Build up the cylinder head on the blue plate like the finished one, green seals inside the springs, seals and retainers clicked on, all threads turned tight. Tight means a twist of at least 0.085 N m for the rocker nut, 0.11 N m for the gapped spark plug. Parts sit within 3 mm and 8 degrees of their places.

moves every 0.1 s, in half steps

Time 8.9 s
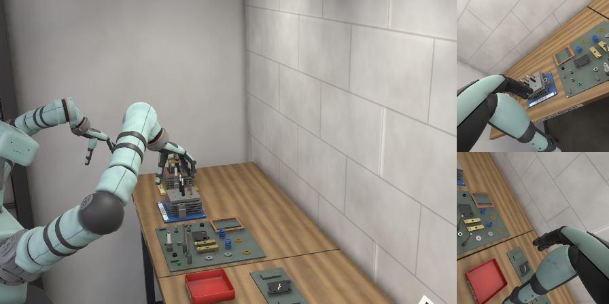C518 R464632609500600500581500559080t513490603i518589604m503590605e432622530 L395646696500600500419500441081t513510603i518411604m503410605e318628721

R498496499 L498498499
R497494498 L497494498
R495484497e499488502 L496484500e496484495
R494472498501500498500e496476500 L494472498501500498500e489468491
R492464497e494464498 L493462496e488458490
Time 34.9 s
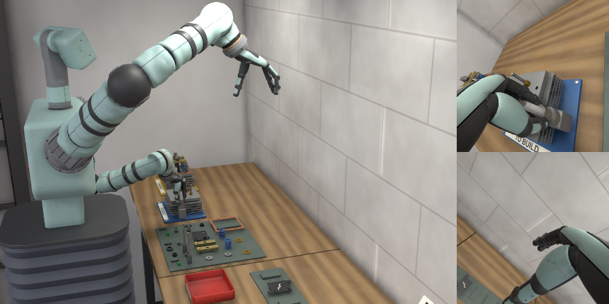C518 R518575606500600500597500524080t513490603i518589604m503590605e449558550 L453701740500600500458500409009t513474605i520450605m505456603e373681730

hold
L498492504
L497484503
L496492504i498508497m500501500
L494500503
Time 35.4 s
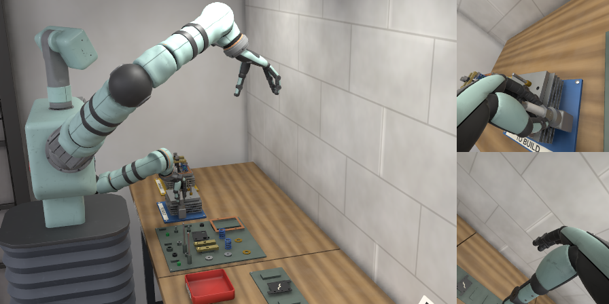C518 R518575607500600500597500524080t513490603i518589604m503590605e449558550 L453701740500600500458500409009t514475605i520450606m505457603e373681729

L494502503
L494502505
L496508507
L497516506
hold
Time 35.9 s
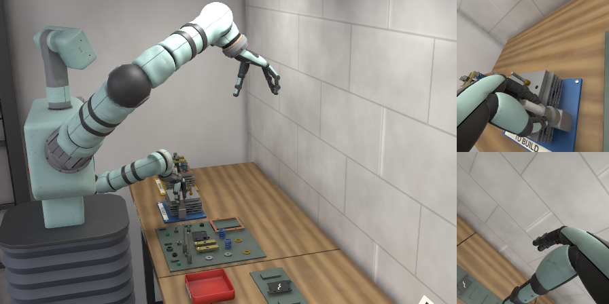C518 R518575606500600500597500524080t513490603i518589604m503590605e449558550 L453702740500600500458501409008t514474604i520449605m505457603e372681730

Lt500486496i499507498m499502499
L496512507
hold
L497510506
L497496506
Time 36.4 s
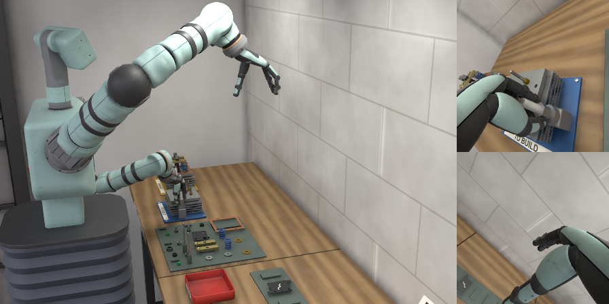C518 R518575607500600500597500524080t513490603i518589604m503590605e449558550 L452703740500600500458500409005t512472604i521449606m504461602e372681730

L498486504
L499488501t504487496i498509497m500500501
L500496497
L500498497t505487496i498508497m500501500
L500500500i499509497
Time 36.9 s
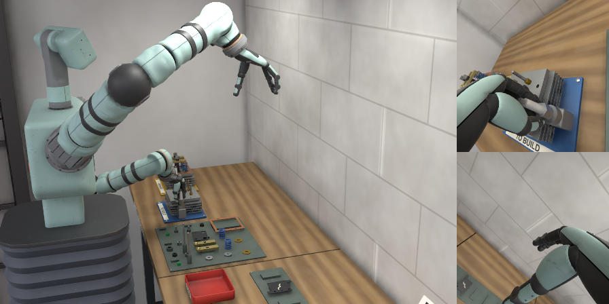C518 R518575607500600500597500524080t513490603i518589604m503590605e449558550 L452702740500600500458500409002t511470604i520450605m504460603e372681729

L500506500m500501499e497496511
L499512499
L500512500t506488496i498510497
hold
Lm501499502
hold
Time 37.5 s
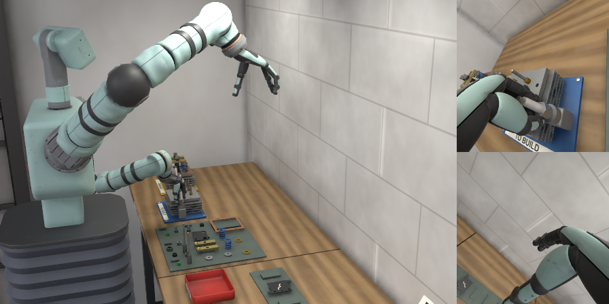C518 R518575607500600500597500524080t513490603i518589604m503590605e449558550 L452703740500600501458501409000t511469604i521451606m505462601e372681731

L501510499t505491497i498508497m500499501
L501508499t501497499i499503499m500499500
Lt500501500i500499500
L501506499t500501500i500499500m500498500
L503502497t501499500i500501500m500499500
L503500497t501500500i500500499m500497501
